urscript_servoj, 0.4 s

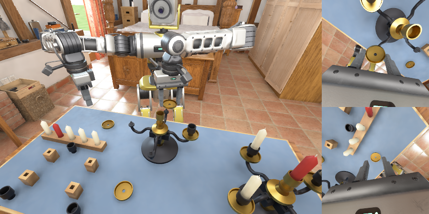R joints 118 75 -104 114 102 -99 100, 370 -340 165, 0 0 -100, -88 -48 0, 38. L joints 108 9 -95 84 -72 90 -98, 425 -26 171, 0 0 -100, 12 -99 0, 55. Torso joints 350. Base. Camera 889 -120 488, -80 10 -59, 12 99 1
servoj([2.0651, 1.3053, -1.8216, 1.9882, 1.7820, -1.7263, 1.7506]) # right
rq_move(167) # right
servoj([1.8871, 0.1514, -1.6527, 1.4739, -1.2529, 1.5712, -1.7158]) # left
rq_move(128) # left
set_torso([0.350])
set_base([0.000, 0.000, 0.0000])

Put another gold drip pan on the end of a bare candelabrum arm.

servoj([2.0655, 1.3052, -1.8215, 1.9891, 1.7822, -1.7263, 1.7516]) # right
servoj([1.8669, 0.1452, -1.6646, 1.5460, -1.2746, 1.5285, -1.6453]) # left
rq_move(151) # left
set_base([0.000, 0.000, -0.0002])
